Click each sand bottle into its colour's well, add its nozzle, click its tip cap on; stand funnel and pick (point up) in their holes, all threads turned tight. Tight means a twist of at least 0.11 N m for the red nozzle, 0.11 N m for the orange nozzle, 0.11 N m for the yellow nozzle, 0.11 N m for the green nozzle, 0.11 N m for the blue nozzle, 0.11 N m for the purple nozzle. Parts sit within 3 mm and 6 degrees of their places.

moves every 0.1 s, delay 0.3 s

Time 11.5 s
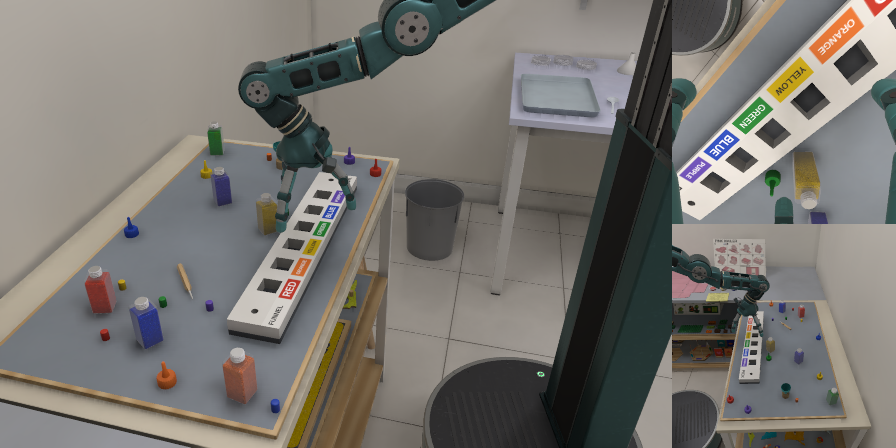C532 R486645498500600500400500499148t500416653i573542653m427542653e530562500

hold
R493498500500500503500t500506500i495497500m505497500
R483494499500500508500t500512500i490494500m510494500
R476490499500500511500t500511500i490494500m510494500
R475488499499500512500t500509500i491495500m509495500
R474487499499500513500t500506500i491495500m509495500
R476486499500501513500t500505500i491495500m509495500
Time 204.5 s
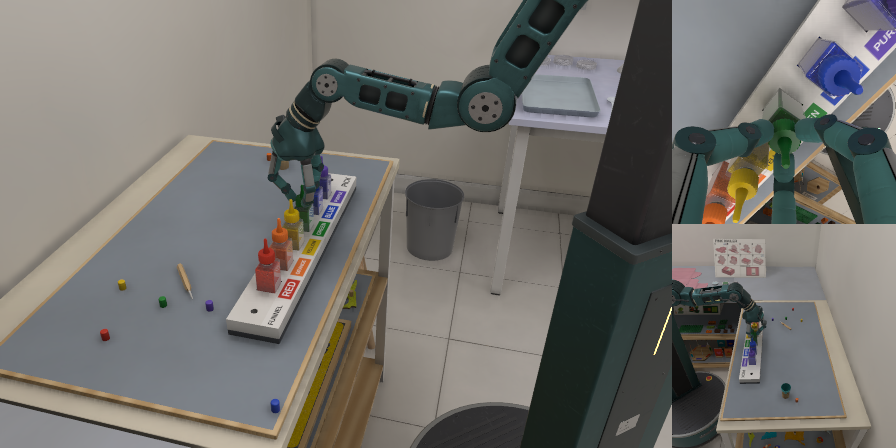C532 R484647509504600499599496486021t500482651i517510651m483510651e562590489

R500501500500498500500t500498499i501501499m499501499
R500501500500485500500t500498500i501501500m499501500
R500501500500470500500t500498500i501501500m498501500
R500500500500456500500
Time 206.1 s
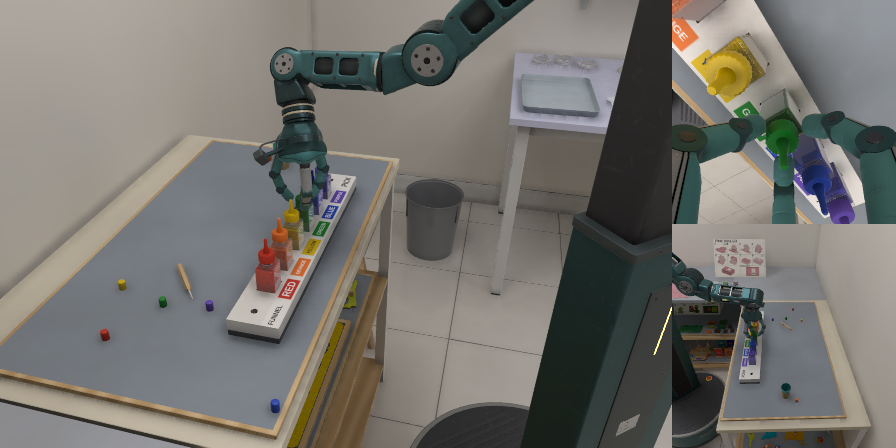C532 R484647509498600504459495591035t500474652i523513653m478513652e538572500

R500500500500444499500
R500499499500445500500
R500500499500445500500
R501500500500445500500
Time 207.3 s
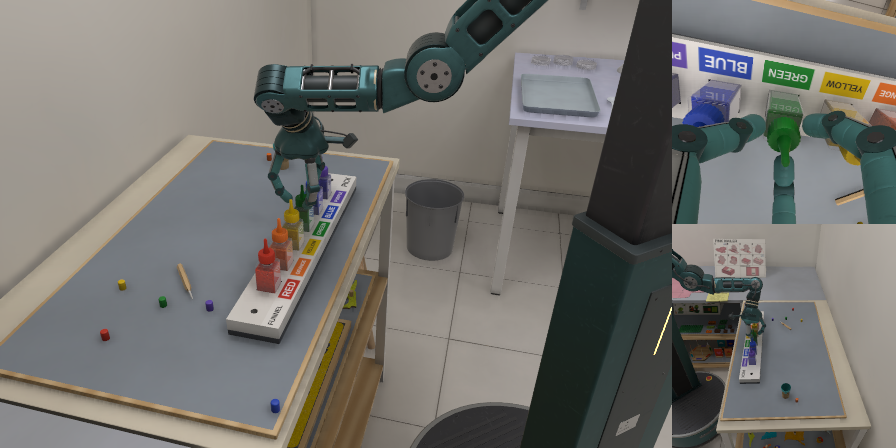C532 R484647509498600496456495410036t500474652i523513652m478513652e542578487

R500500500500500500500
R500500500
hold
Rt500502500i498499500m502499500
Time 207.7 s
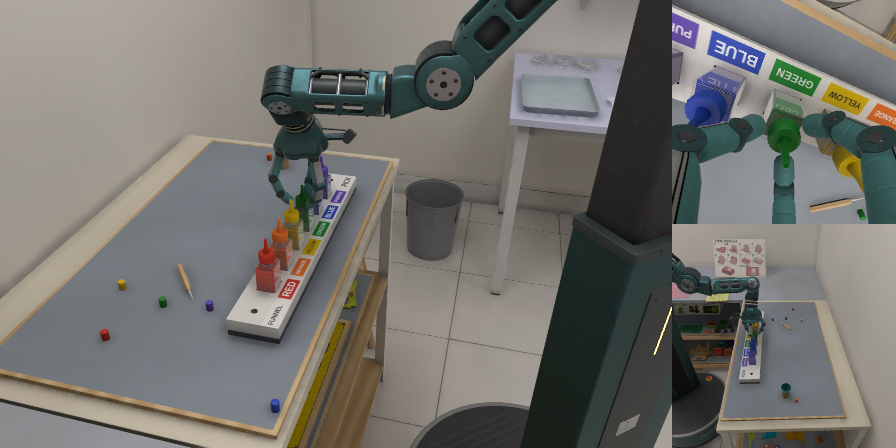C532 R484647509498600496463495407036t500474652i523513652m478513652e543580486

R500500500500501500500t500504500i496497500m504498500
hold
Rt500504500i496497500m504498500
R500500500500503500500t500504500i497498500m503498500
R500500500500516500500t500510496i486492493m514492493
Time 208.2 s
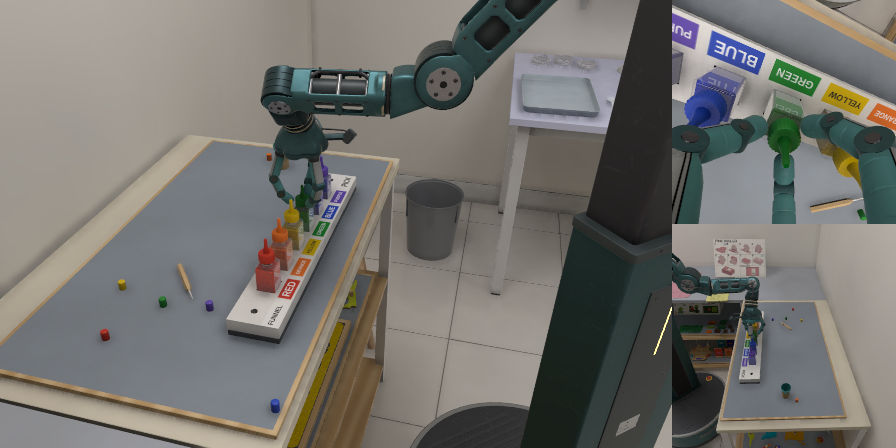C532 R484647509498600496463495407029t500477652i520511653m481511652e543579486

R500500500500532500500t500521489i473484482m527484482
R500500500500546500500t500522487i471483479m529484479
R500500500500554500500t500520489i475485483m526485482
R500499500500557500500t500521489i474485483m526485482
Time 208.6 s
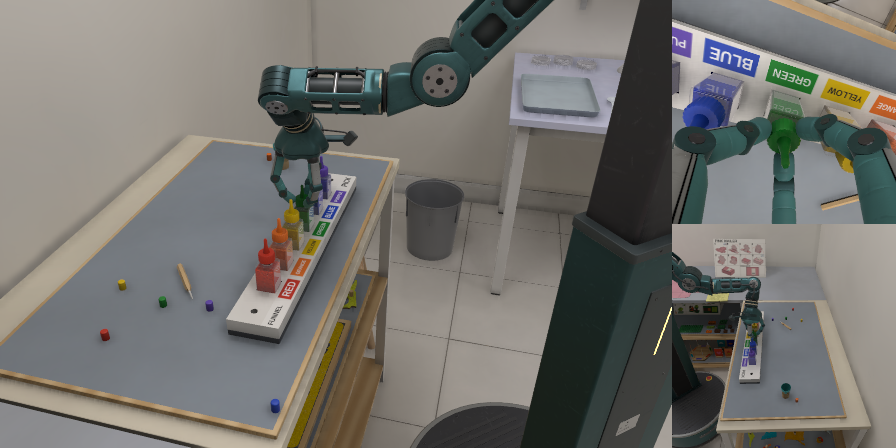C532 R484648509497600496443495418022t500480652i516510652m484509652e540577487

R500499500500559500500t500524486i471483479m530483478
R500499500500559500500t500527484i467481475m533481474
R500499500500559500500t500527483i467481474m534480473
R500499500500559500500
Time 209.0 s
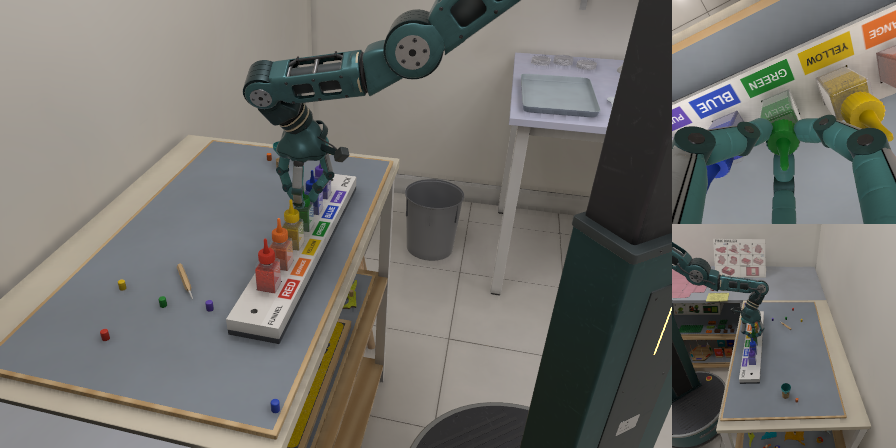C532 R484648509495600500400495493021t500481651i516509651m484509651e530566493

R500499500499559500500t500527484i468481475m533480474
R500499500499558500500
R500498500500558500500t500527483i467481473m534480472
R500499500500559501500
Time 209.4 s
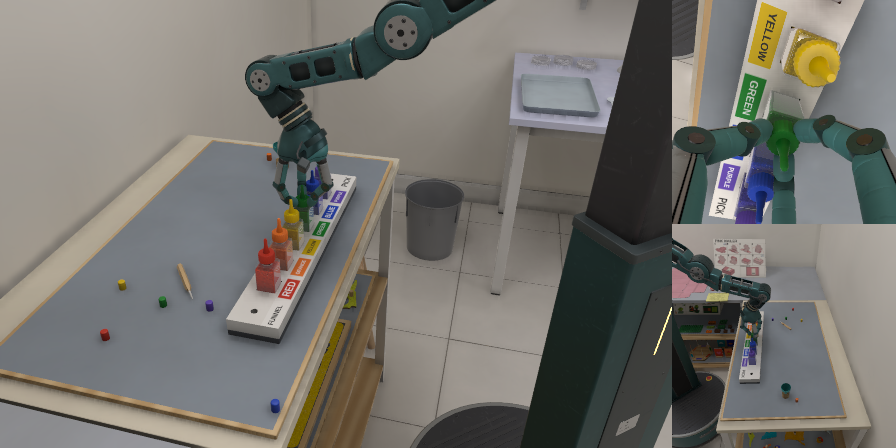C532 R484648509496600503421495562020t500481651i516509651m484509651e531565499

R500499499500559501500
R500499499499559501500t500528483m535479472
R500499500499559500500i466480473m535479471
R500499500500559500500t500528482i466480472m535479470
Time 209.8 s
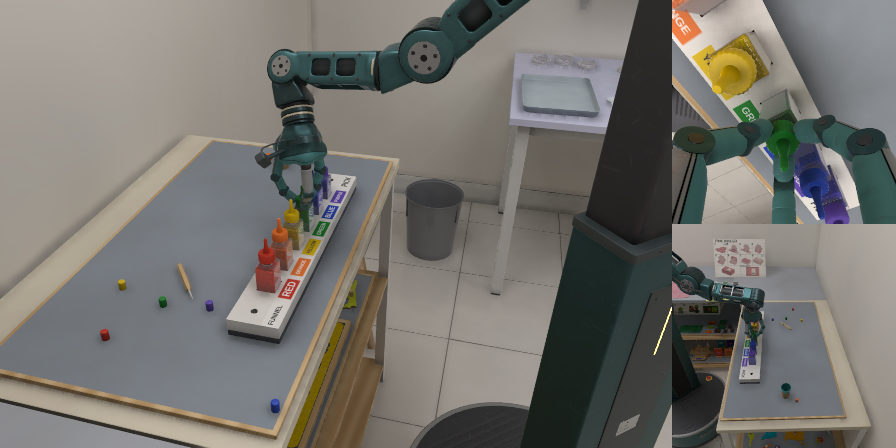C532 R484648509500600505503495600020t500481651i516509651m484509651e543577500

R500498499500558500500m535479471
R500498499501558501500
R500498500500558501500
R499498500500552501500
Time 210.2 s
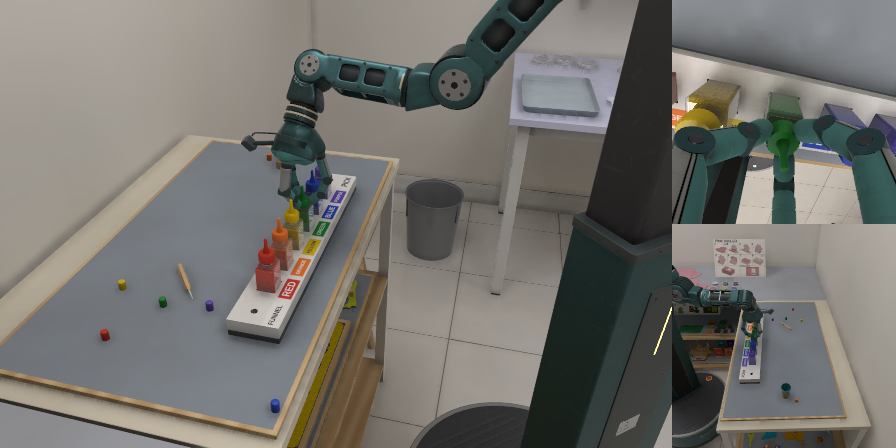C532 R484648509504600503569495572020t500481651i516509651m484509651e555586495

R499499500500544501500t500529482i464480471m535479470
R499499499500527500500m536478469
Ri464479470m538477467
hold
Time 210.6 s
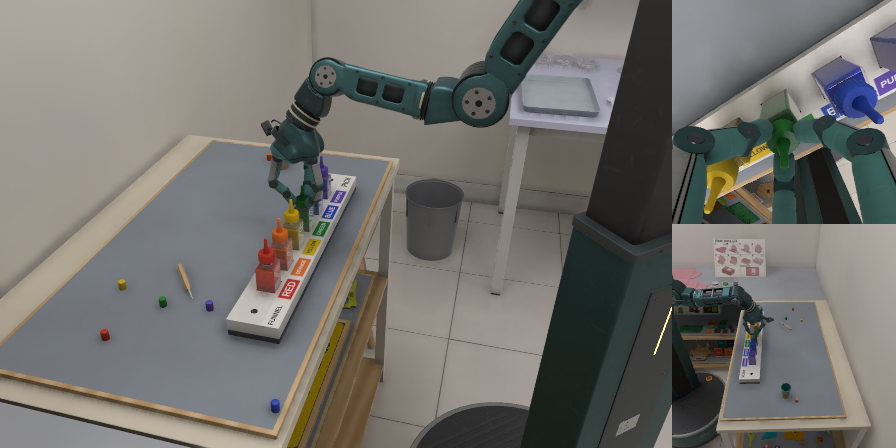C532 R484648509504600500600496504021t500482650i516509651m483510652e562590490

Rm537478468
R500500500500503500500
R500500500500509500500
R500499500500514500500t500527483i464480470m536478469
R500499499500512500500
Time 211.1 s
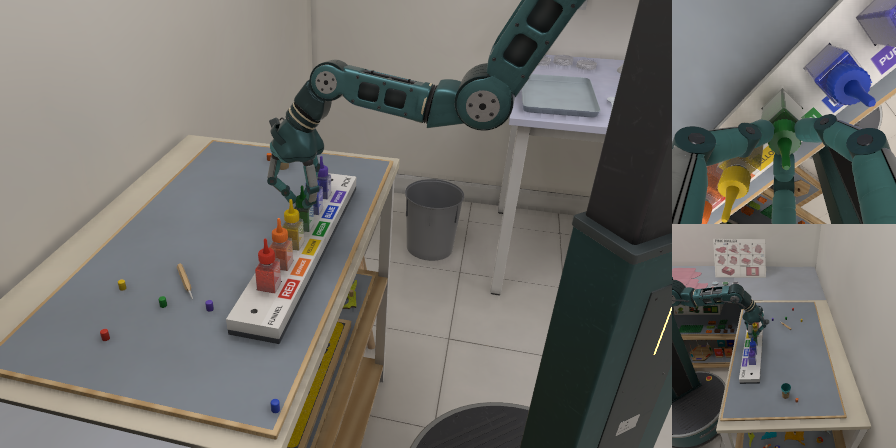C532 R484648509505600500600495501021t500482650i516509651m484509651e562590489

R500500499
hold
hold
Rt500520489i471484480m530482479
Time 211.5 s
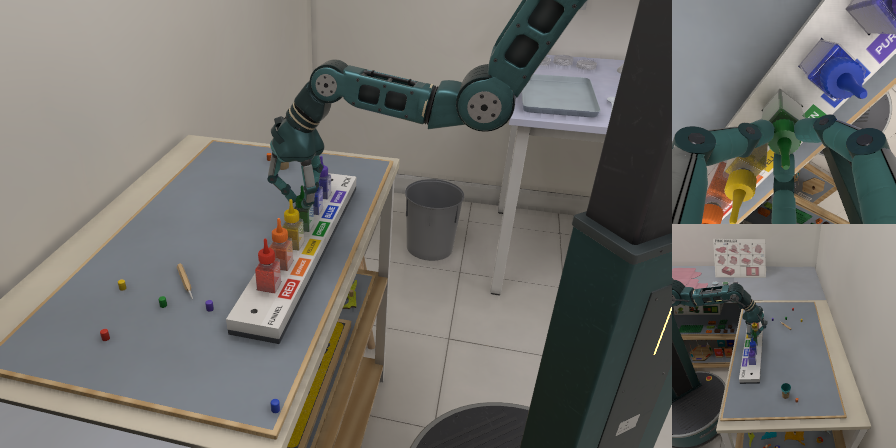C532 R484648509504600499599496488020t500482650i516509651m483510652e562590489

R501500500500502500500t500507497i489494495m511493495
Rt500499500i499500500m499500500
R501498500500500500500t500498500i501500500
R501490500500486499500t500498500m499501500
R501479499500469499500t500498499i501501499m499501499
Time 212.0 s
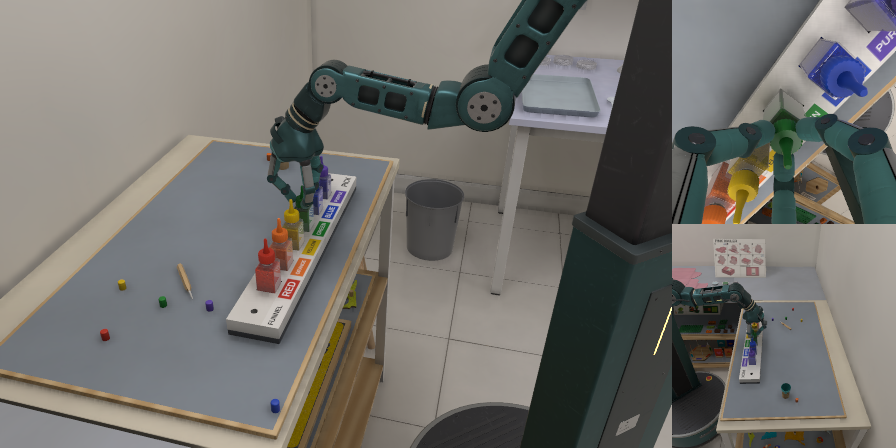C532 R484648509504600499599496487023t500482650i518510652m482510652e562590489

R499469496500455500500t500499499
R498467491500447500500t500498501i503502500m497502500
R495476483500443500500t500497502m497502501
R492489474500443499500t500497502i503501501
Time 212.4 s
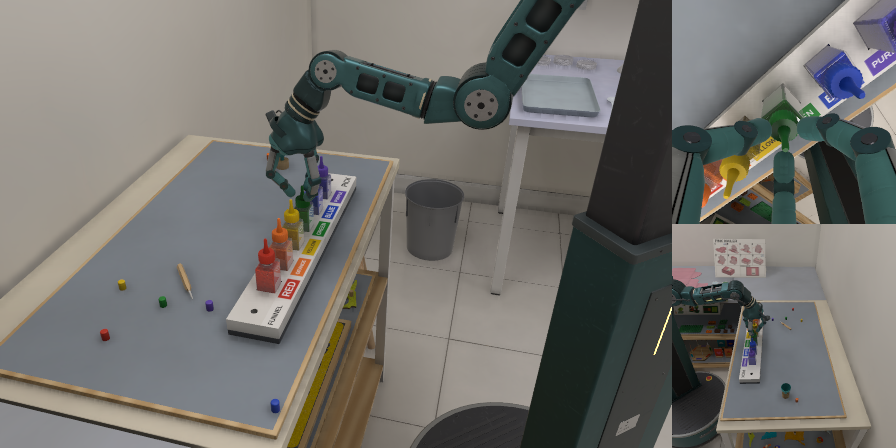C532 R484639508505600502594495533027t500479650i519511651m481511651e560589491

R491500468500443499500t500497502
R492507470500443499500t500498501
R495519479500442499500
R497527489500443500500
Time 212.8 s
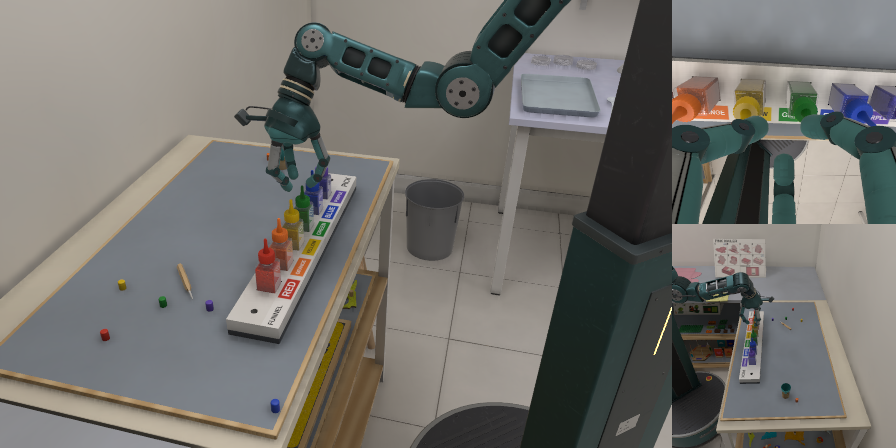C532 R481634499502600506550494587033t500475652i522513652m478513652e551584492

R499526496500443500500
R499520499500443500500
R500511500500442500500
R500504500499442500500
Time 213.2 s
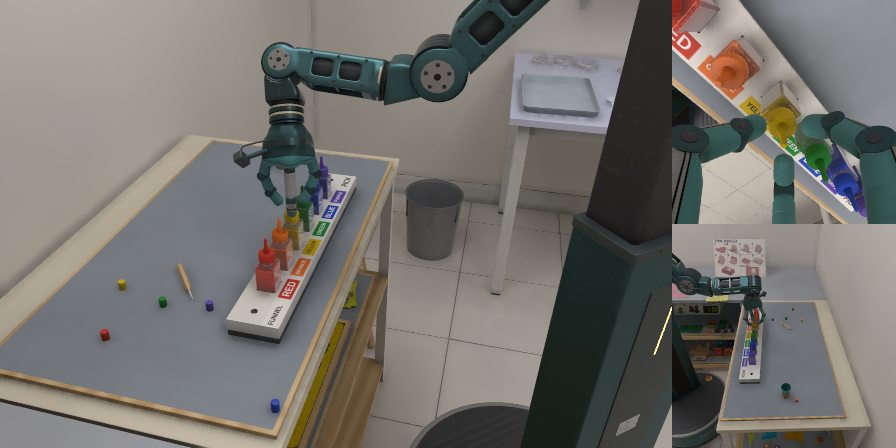C532 R480643493498600507471493595034t500474652i522513652m478513652e540576492

R500500500499443500500
R500499499500443500500
R501500500500443500500
R501500500500443500500
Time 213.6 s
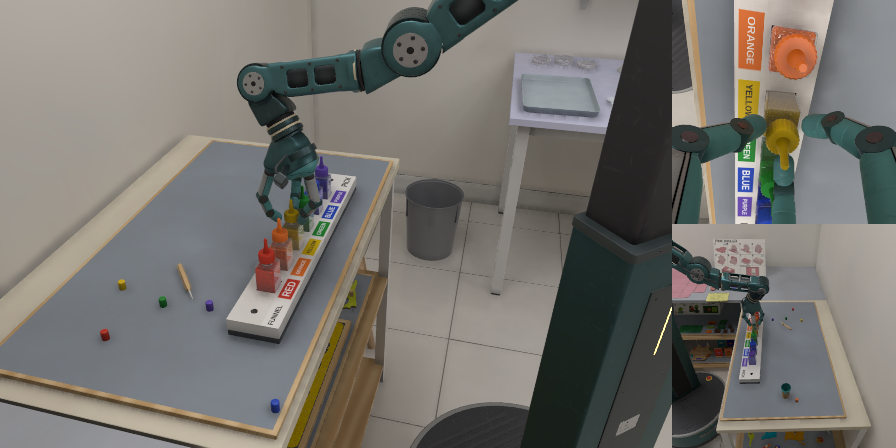C532 R479646493494600503410493544034t500474652i522513652m478513652e529565490

R500500500501443500500
R500500500501442500500
R500500500501442500500
R501500500501444500500
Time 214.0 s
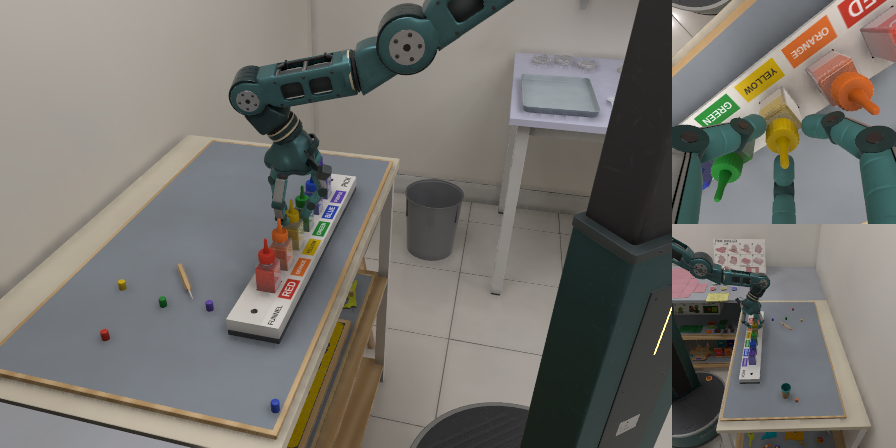C532 R480646493493600497407493465034t500474652i522513652m478513652e529567484

R501500500501450500500
R501500500500459499500
R500500500500475500500
R500500500500490500500
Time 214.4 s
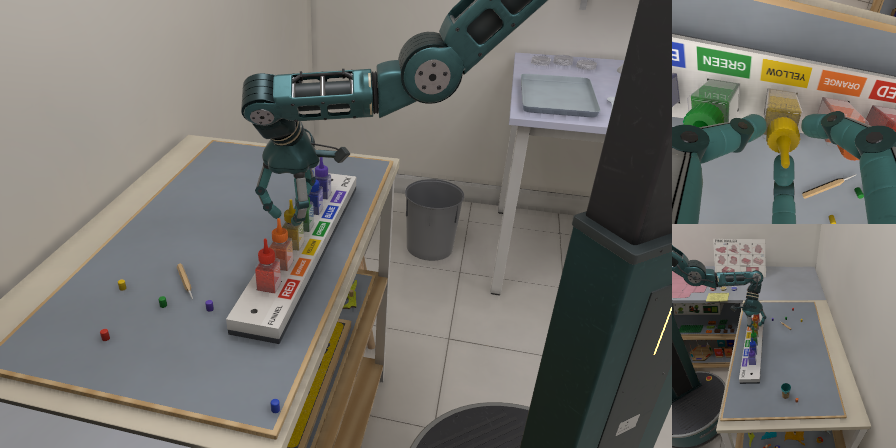C532 R480646493497600494459493409034t500474652i522513652m478513652e539577480

hold
R500500500
Rt500503500i498499500m502499500
Rt500505500i496498500m504498500
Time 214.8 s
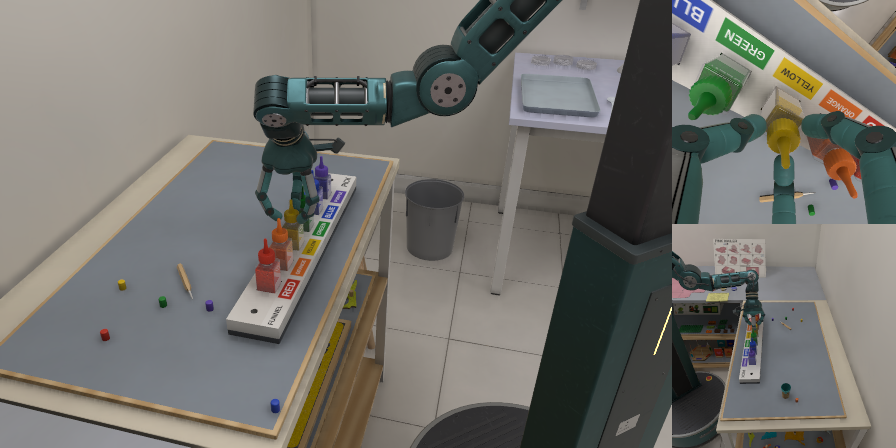C532 R480646493499600494480494402034t500474652i522513652m478513652e542579479

R500500500500501500500t500505500
Rt500509497i488493495m512493495
R500500500500503500500t500520489i475485484m525485484
R500499500500515500500t500515492i481489489m519489489
R500499500500530500500t500513494i484491491m516490491
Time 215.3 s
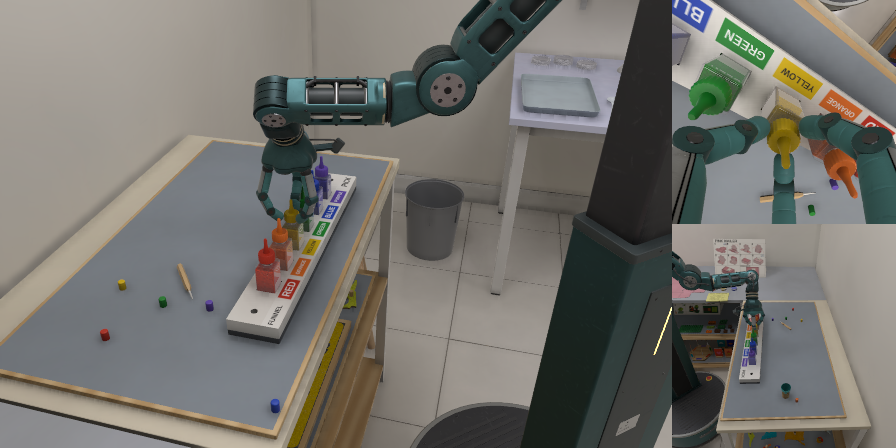C532 R480646493499600494479494402026t500479653i519511652m481511652e542579479

R500499500500543500500t500516492i480489488m520488488
R500498500500551500500t500517491i478487486m522487486
R499498500500555500500
R499499500500556500500
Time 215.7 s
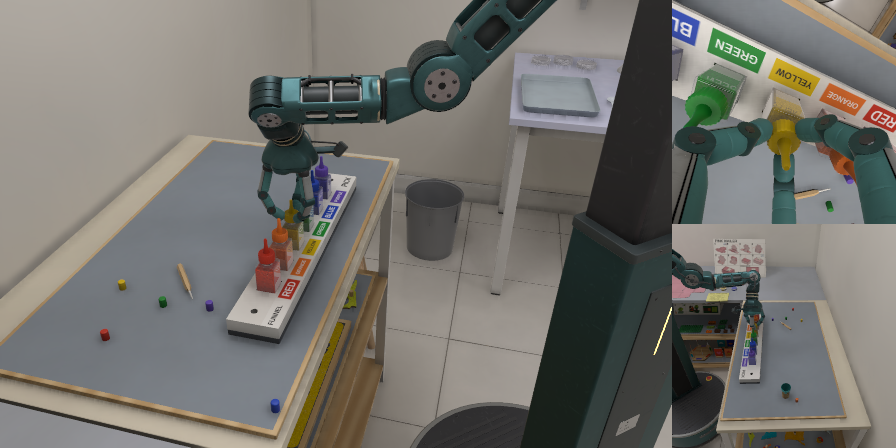C532 R480647493497600494445493417022t500481651i517510651m483510651e537575480

R499498500500555500500
R500498500500555500500
R499498500500556500500
R499498500500556500500
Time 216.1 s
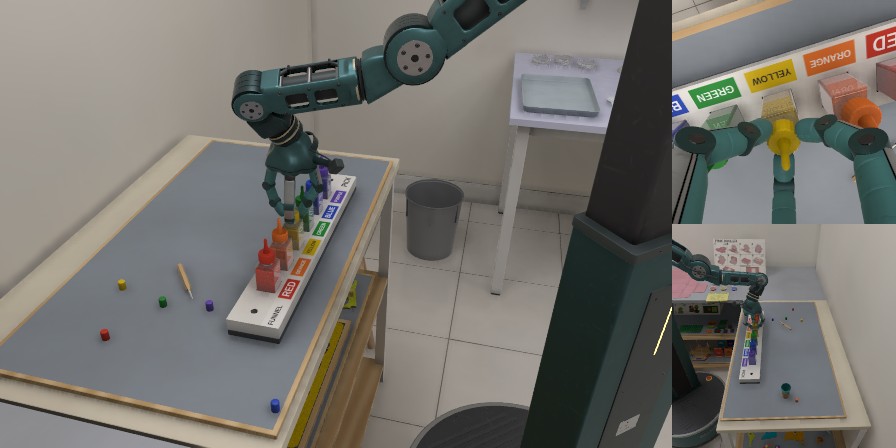C532 R480647493494600498405494470022t500481651i517510651m484509651e528565485

R499499500500556501500
R499499500500555501500
R499498500500555501500
R499499500499556501500t500518490m523486485
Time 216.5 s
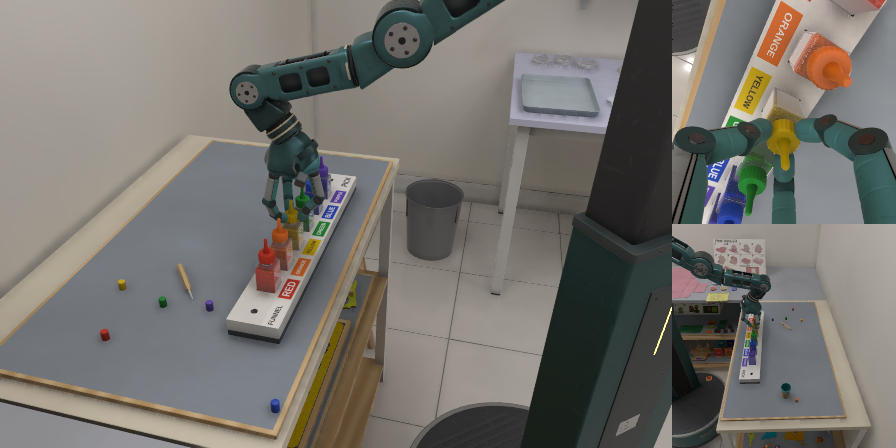C532 R480647493495600504412494547022t500481651i516509651m484509651e529566490

R499499500499556501500
R499499500500556500500
R499499500500555500500
R499499500500555501500t500519490i477486485m524485484
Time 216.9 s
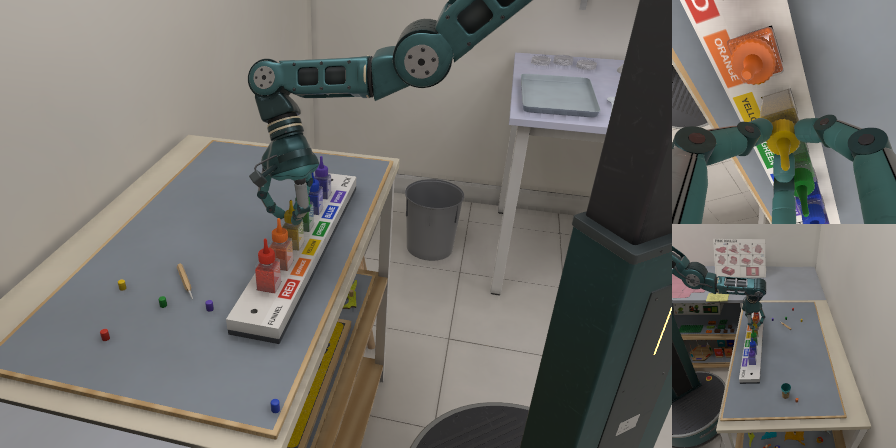C532 R480647493498600506471493596021t500481651i516509651m483510651e540576492

R499499500500555501500t500520490m525485484
R499498500500556500500m525485483
R499498500500555500500
R499499500501554501500t500519490m524485484
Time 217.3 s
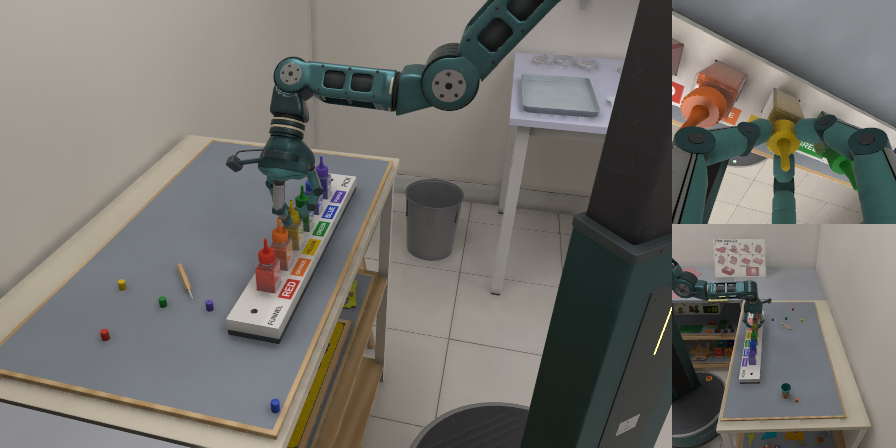C532 R480647493503600506548493588021t500481651i516509651m483510651e551585489

R499498500501549501500t500518491i478487486m523485485
R499498500500541501500
R499499500500525501500t500517491i478487486m522486485
R499498500t500516492i479487487m521486486
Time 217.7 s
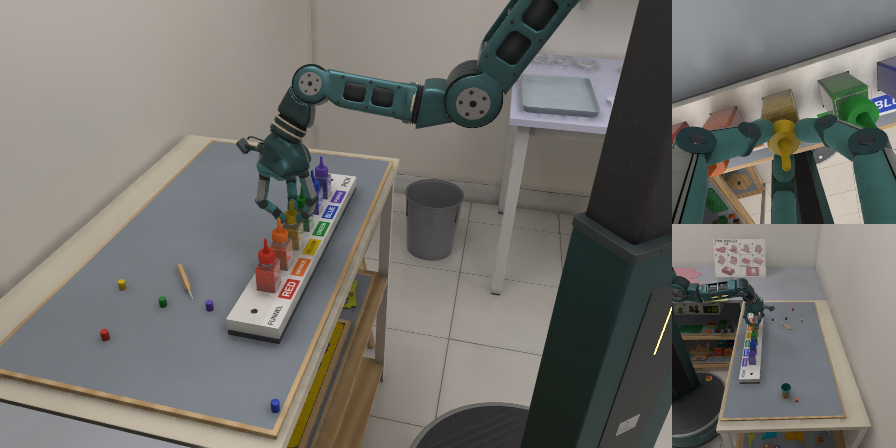C532 R480647493507600502595493530021t500481651i516510651m483510651e558588485

Rt500515492i479488487m521487486
Rm521487487
Rt500512495i484491492m516490491
R499498500500500500500t500504498i494497497m506496497
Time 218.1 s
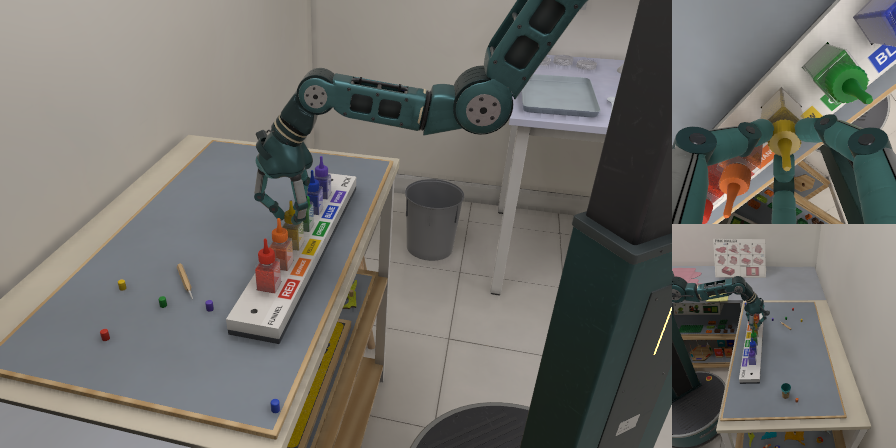C532 R480647493506600500600494500021t500481651i517510651m483510651e559589484

Rt500499500i501500500m499500500
Rt500499500
R500499500500497499500t500498500i501501500m499501500
R501501500500485499500t500497500m499501500
R501501500500470499500i501501499m499501499
R501501500499456499500
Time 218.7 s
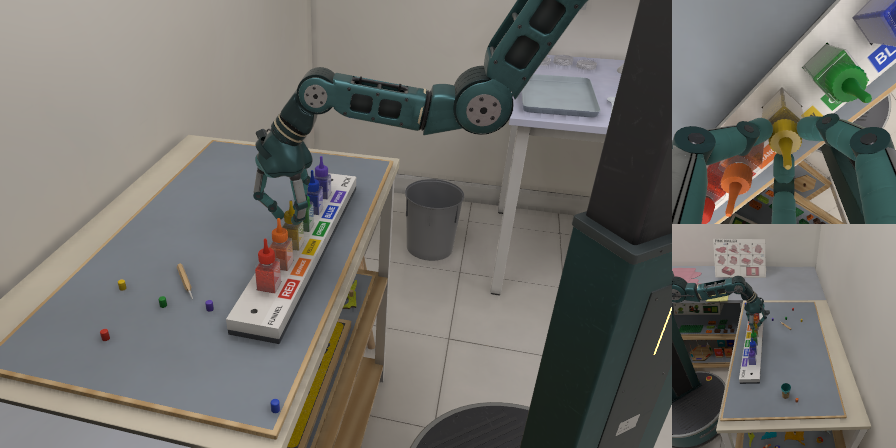C532 R479646493506600500600494500026t500480651i519511652m481511652e559589484

R501500500499448500500
R501500500499445500500t500499500i501501500
R500500500500444500500t500498501i502501501m499501501
R500500500500444500500t500498501m498501501
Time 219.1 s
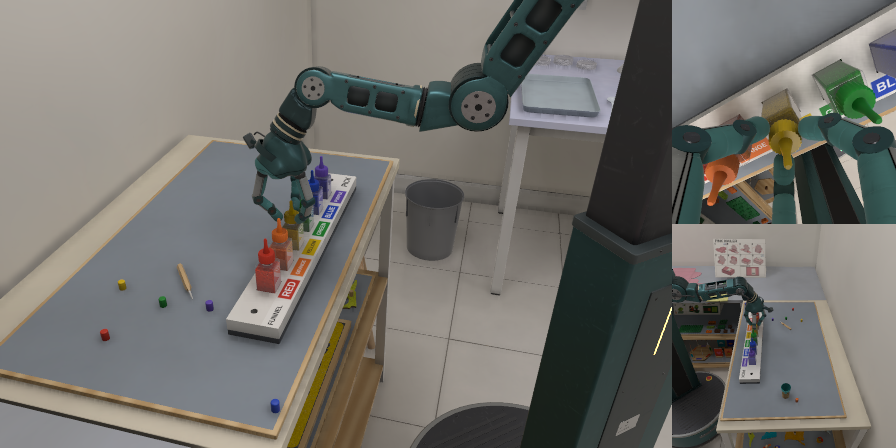C532 R479647493506600503589493545029t500477651i520511651m480512651e556587487

R500500500500445500500t500498501
R500500500500444500500
R500500500500444500500
R500500500500444500500
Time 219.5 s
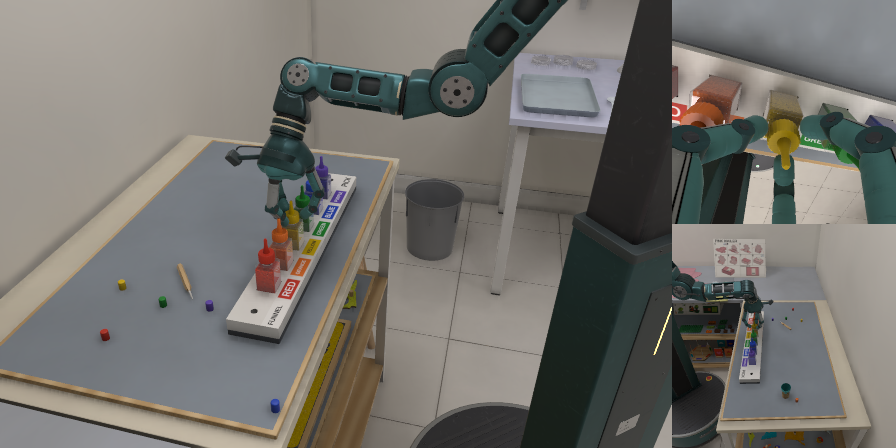C532 R480647493502600507531493595033t500475652i521512652m479512652e547581491

R500499500500445499500
R500499500500445499500
R500499500500445500500
R500500500499445500500
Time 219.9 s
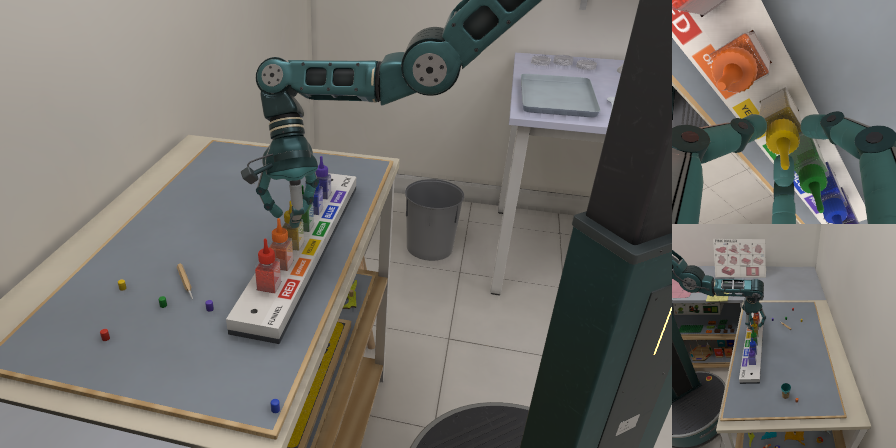C532 R480647493496600506454493588034t500475653i522513652m478513652e535572492

R500500499500444499500
R500499500500444500500
R500499500500444500500
R501500500500445500500
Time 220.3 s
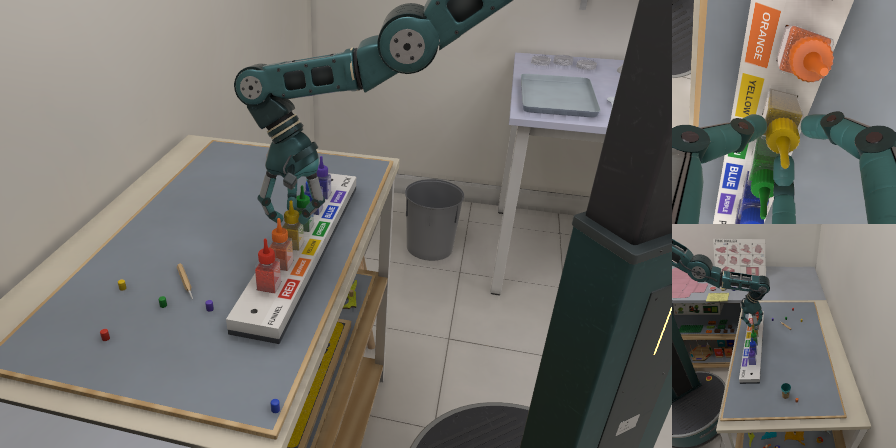C532 R480647493494600502405493530034t500475653i522513652m478513652e526563488

R500500500501445500500
R501500500501445500500
R500500500500445500500
R500500500500451500500
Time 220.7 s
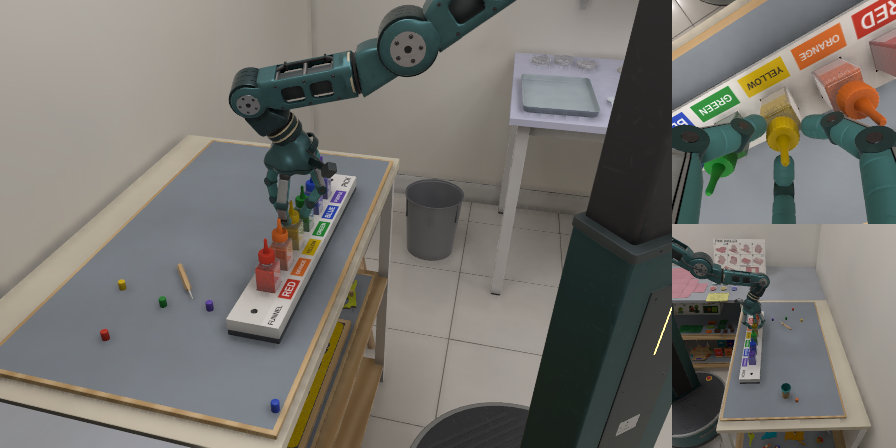C532 R480647493495600496417493445034t500475653i522513652m478513652e531569483

R500500500501460500500
R500500500501476500500
hold
hold
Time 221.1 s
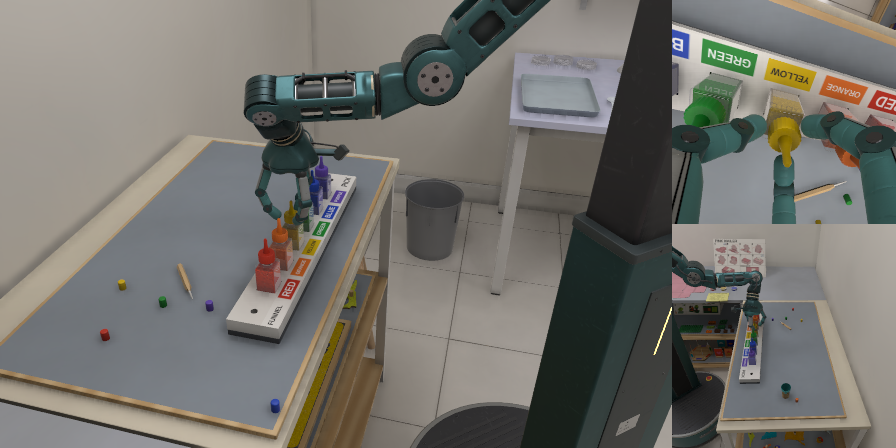C532 R479647493498600494466493406034t500475653i522513652m478513652e541578480

hold
Rt500505500i496498500m503498500
hold
Rm504498500
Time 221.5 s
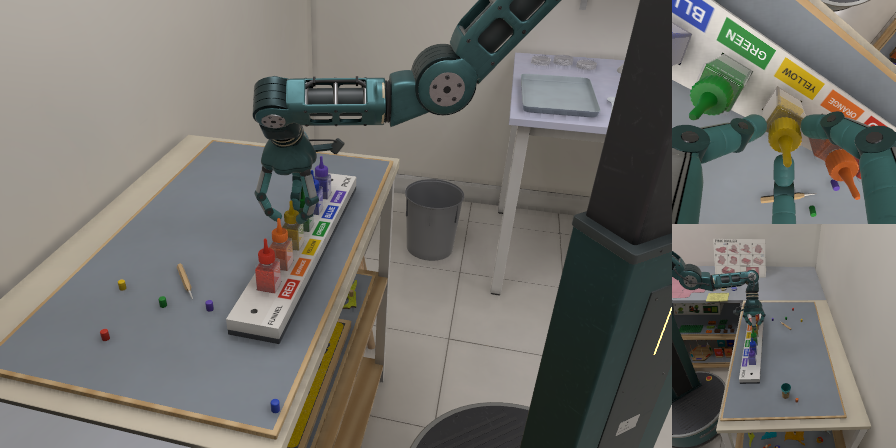C532 R479647493499600494480494402034t500475653i522513652m478513652e542579479

R501500500500503500500t500504498i496497498m504498498
R501500500500515500500t500511495i487492493m513493494
R500500499500530500500t500510495m511494494
R500500499500543500500t500511495i487492493m513493493
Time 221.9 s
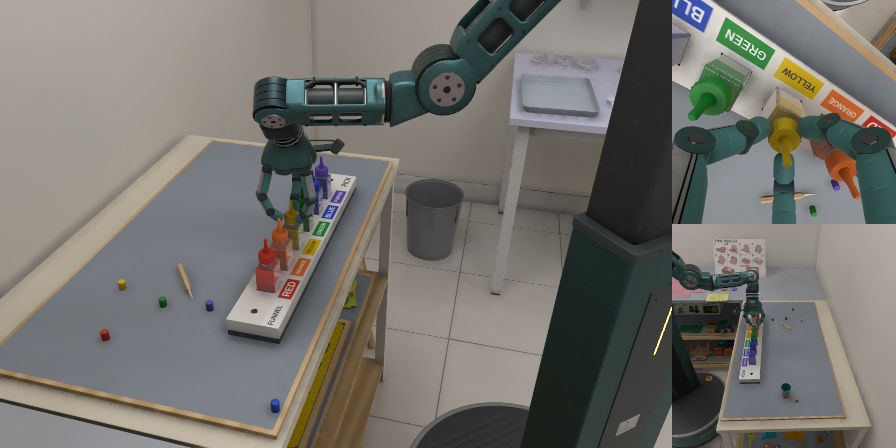C532 R480647493499600494479494402027t500479653i519511652m481511652e542579479

R500500499499551500500t500513494i484491492m515491492
R500499500499555500500t500516492i481489489m518489489
R500499500500556500500t500519490i478487486m521487487
R500499499500556500500t500521488i476486484m524486484
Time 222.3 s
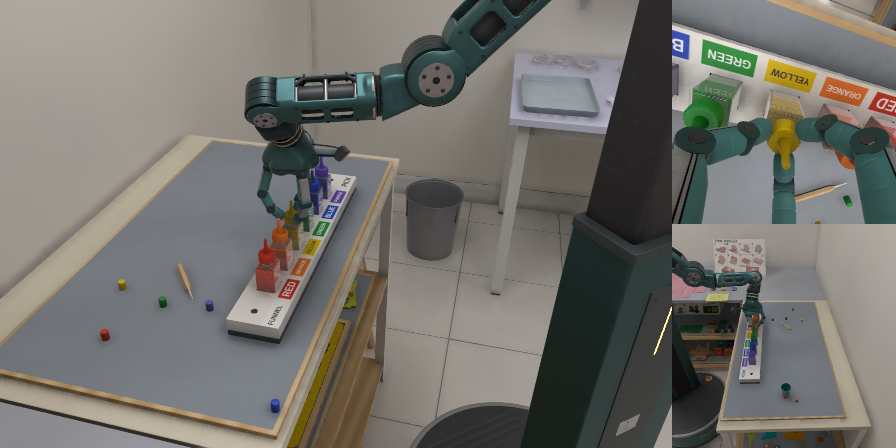C532 R480647493496600495438494422022t500480652i517510651m483510651e534572481

R500499499500555500500t500522488i475485483m524486484
R500499499500555500500m525485483
R500499500500556500500t500523487i474485482m526485482
R499499500500556500500
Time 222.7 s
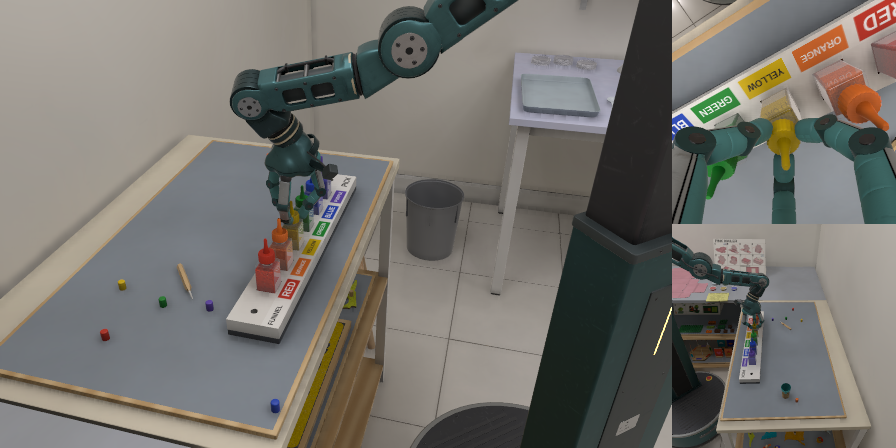C532 R480647493493600499401493490021t500481651i516509651m484509651e527564486

R499499500499555500500
R499499500499555501500
R499499500500556501500
R499499500500556500500
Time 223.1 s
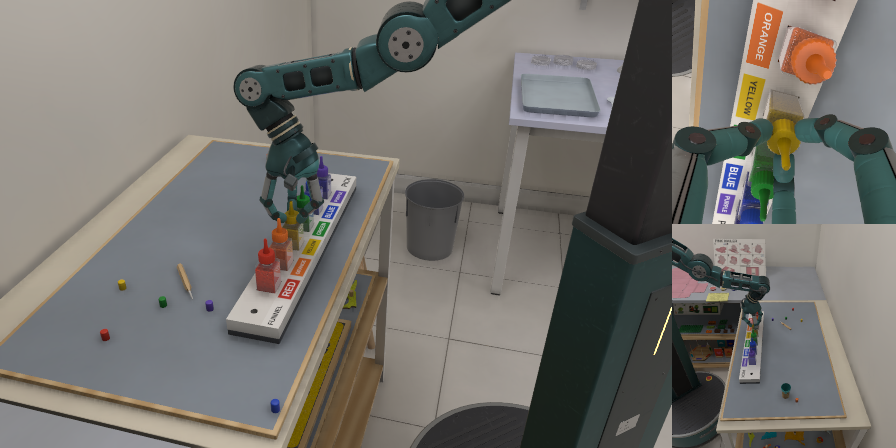C532 R480647493495600505423493563021t500481651i516509651m484509650e531568491

R499499500500555500500
R499499500500555500500
R499499500500556501500
R500499500500556501500
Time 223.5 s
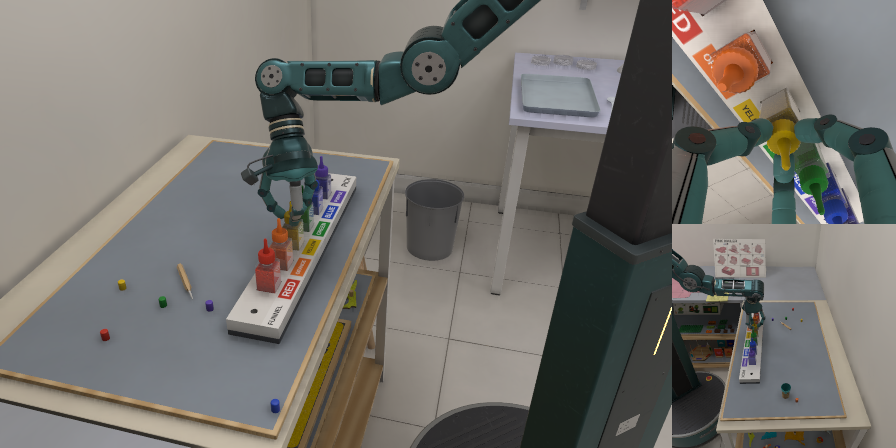C532 R480647493500600507491493599021t500481651i516509651m484509650e543579491

R500499500500555501500
R500499500500555500500
R500499500500554500500i474484482m526484482
R500499500500549501500
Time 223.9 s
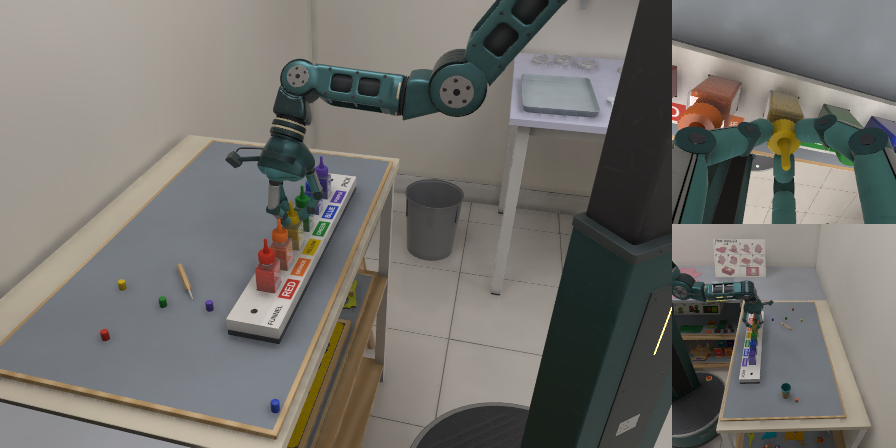C532 R480647493504600505564493576021t500481651i516509651m484509650e554586488

R499499500500540501500i474484482m526484482
R499499500500524501500i474484482m526484482
R499499500500510500500m526484482
R499499500500502500500m526484482
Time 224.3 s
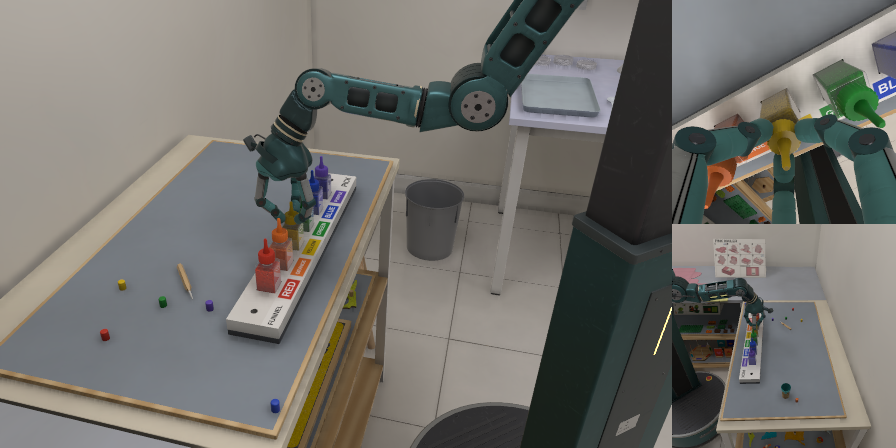C532 R480648493506600501599494515021t500481651i516509651m484509650e559589485

Rm526483482
Rt500517491i480488487m520487487
Rt500506498i493496497m507495497
R500499500500500500500t500499500i501500500m499500500
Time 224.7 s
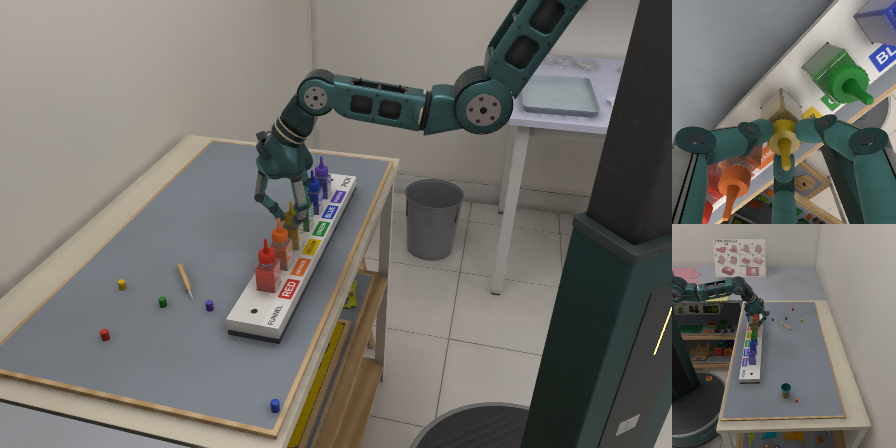C532 R480648493506600500600494500021t500481651i516509651m484509651e559589484

R500499500t500499500
R500500500500498499500t500498500i501501500m499501500
R500500500500485499500t500498499i501501499m499501499
R500500500500469499500
R501500500500456499500
